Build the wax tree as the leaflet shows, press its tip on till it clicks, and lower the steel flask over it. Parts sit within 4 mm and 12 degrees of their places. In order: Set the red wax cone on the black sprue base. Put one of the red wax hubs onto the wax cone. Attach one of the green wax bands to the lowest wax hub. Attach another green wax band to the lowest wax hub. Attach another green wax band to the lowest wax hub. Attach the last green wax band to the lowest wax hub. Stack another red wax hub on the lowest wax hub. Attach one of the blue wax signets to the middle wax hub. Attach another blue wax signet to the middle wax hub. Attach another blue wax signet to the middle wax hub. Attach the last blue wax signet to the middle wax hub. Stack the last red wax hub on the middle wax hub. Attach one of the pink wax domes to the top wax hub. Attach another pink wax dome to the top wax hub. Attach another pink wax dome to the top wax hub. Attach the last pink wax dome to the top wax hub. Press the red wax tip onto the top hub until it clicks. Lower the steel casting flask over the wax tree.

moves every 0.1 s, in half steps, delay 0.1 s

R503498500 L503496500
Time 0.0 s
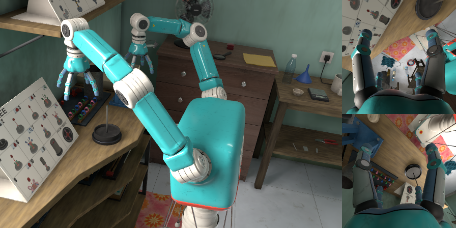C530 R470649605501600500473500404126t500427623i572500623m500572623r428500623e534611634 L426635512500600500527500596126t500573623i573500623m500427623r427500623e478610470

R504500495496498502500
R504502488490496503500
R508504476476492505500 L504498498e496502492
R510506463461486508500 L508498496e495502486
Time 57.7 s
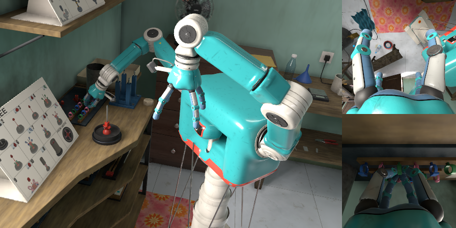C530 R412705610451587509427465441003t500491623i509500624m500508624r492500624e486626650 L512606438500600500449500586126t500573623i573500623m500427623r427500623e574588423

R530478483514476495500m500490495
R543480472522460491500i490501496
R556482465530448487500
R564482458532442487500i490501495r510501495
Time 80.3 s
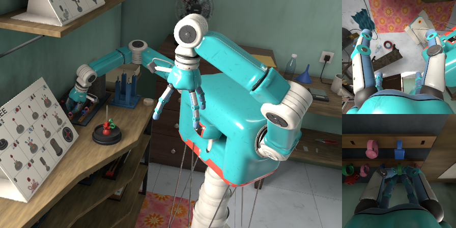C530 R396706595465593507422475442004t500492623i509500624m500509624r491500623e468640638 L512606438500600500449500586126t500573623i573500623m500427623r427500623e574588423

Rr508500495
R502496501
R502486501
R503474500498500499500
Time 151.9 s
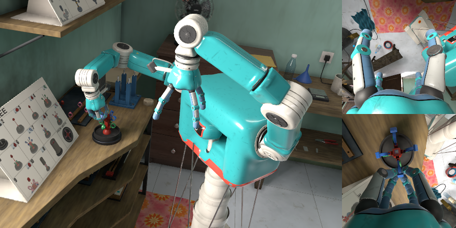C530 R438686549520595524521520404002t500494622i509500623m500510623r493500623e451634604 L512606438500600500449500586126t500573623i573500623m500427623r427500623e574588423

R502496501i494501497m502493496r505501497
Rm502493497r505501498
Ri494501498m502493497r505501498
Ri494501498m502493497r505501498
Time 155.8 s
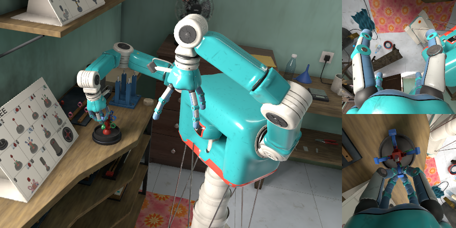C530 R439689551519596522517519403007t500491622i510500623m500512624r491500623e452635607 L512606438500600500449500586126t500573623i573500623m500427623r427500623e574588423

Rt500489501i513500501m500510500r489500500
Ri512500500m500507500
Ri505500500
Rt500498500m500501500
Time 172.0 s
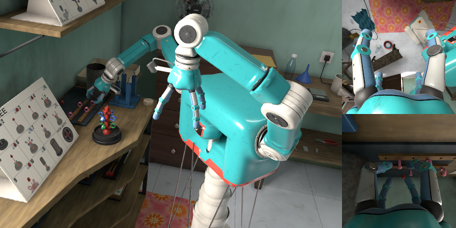C530 R417700619450586509427464441041t500472623i528500623m500527623r472500623e496624654 L512606438500600500449500586126t500573623i573500623m500427623r427500623e574588423

R494508501t500504500i497500500m500496500r504500500
R488516499t500505500i496500500r505500500
R486522499t500505500i496500500m500496500
R486522502t500505500i496500500m500496500r505500500
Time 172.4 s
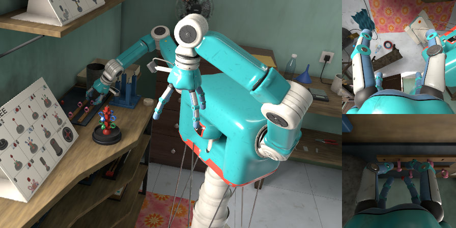C530 R415704619450586509427464441034t500477623i525500623m500524623r476500623e493625653 L512606438500600500449500586126t500573623i573500623m500427623r427500623e574588423

R492514501t500505500i496500500m500496500r505500500
R496506502t500505500i496500500m500496500r505500500
R499502502t500505500i496500500m500495500r505500500
Rt500505500i496500500m500495500r505500500
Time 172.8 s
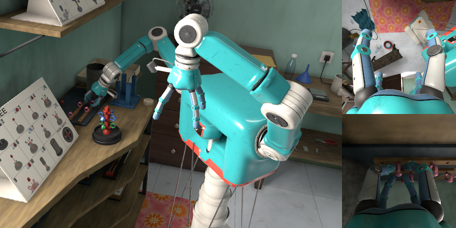C530 R413706619450586509427464441023t500483623i521500623m500520623r482500623e491626652 L512606438500600500449500586126t500573623i573500623m500427623r427500623e574588423

Rt500505500i496500500m500495500r505500500
Rt500505500i496500500m500495500r505500500
Rt500505500i495500500m500495500r505500500
Rt500505500i495500500m500495500r505500500
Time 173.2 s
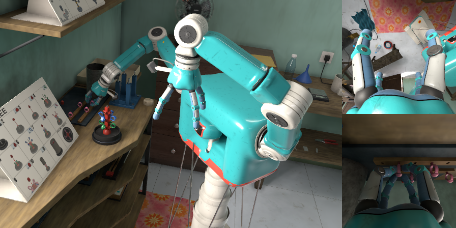C530 R413706619450586509427464441011t500489623i516500623m500514623r487500623e491626652 L512606438500600500449500586126t500573623i573500623m500427623r427500623e574588423

Rt500505500i495500500m500495500r506500500
Rt500505500i495500500m500495500r506500500
Rt500505500i495500500m500495500r506500500
Rt500501500i495500500m500499500r506500499
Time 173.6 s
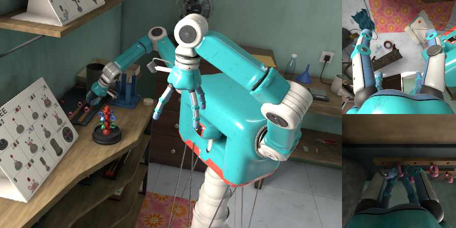C530 R413706619450586509427464441004t500493624i511500623m500510624r491500624e491626652 L512606438500600500449500586126t500573623i573500623m500427623r427500623e574588423

Rt500500499i494500500
Ri495500500r503500499
Rt500506497i494500496m500492496r508500495
Rt500508497i492500495m500489495r511500494
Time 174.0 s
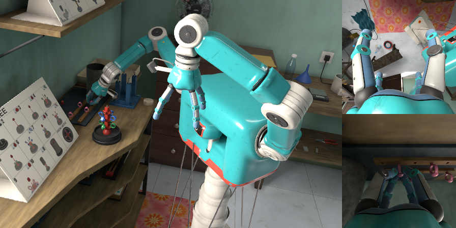C530 R413706619450586509427464441004t500493624i509500625m500510624r493500625e491626652 L512606438500600500449500586126t500573623i573500623m500427623r427500623e574588423

Rt500507497i494500495m500491496r509500495
hold
R500492500
R501480498
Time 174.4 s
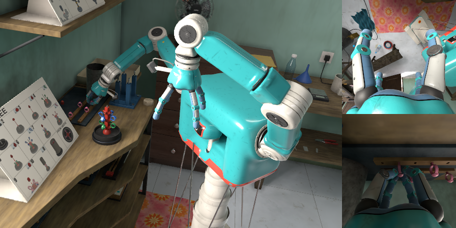C530 R413706619450586509427464441002t500494624i509500623m500509624r493500624e491626652 L512606438500600500449500586126t500573623i573500623m500427623r427500623e574588423

R507470490504492498500
R518470479512478494500i494500497
R530468463522464491500
R540466447530448487500
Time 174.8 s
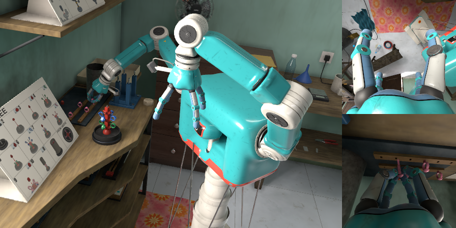C530 R417700614452587509436473428002t500494624i509500623m500509624r493500624e493625653 L512606438500600500449500586126t500573623i573500623m500427623r427500623e574588423

R546464439535438484500i494499497m501492496
R548464433535434484500i494499497m501492496
R546464435535434484500i494499497m501492496
R546466435533432482500i494499497m501492496
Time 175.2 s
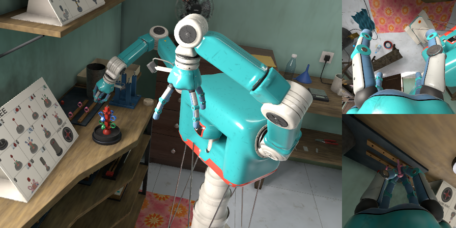C530 R427692600459591511478501403002t500494624i509500623m500509624r493500624e490625651 L512606438500600500449500586126t500573623i573500623m500427623r427500623e574588423

R549466434530432483500i494499497m501492496
R552468434529432482500i494499497m501492496
R551468436529432482500i494499498m501492496
R550470437529432482500i494499498m501492496
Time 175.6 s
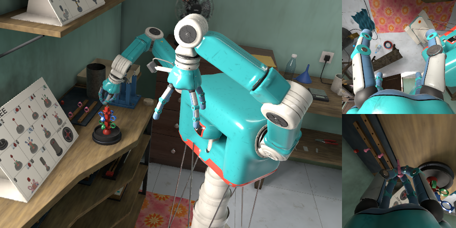C530 R438686585466593512531523408002t500494624i509500623m500509624r493500624e482626646 L512606438500600500449500586126t500573623i573500623m500427623r427500623e574588423

R552470437526430482500i494499497m501492496
R558470436524430481500i494499497m501491496
R556472435523430480500i494498497m502491496e449492444
R549474434522428481500i495498497m502491495e450490437
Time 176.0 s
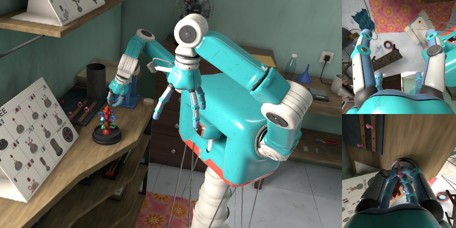C530 R450680571473595513576529442001t500494624i509500624m500509624r493500624e470626636 L512606438500600500449500586126t500573623i573500623m500427623r427500623e574588423

R534476438520428480500i495498497m502491495
R520478443520430480500i494498497m502491495
R507480448517432480500i494498497m502492496
R498484453513434482500i494498497m502492496
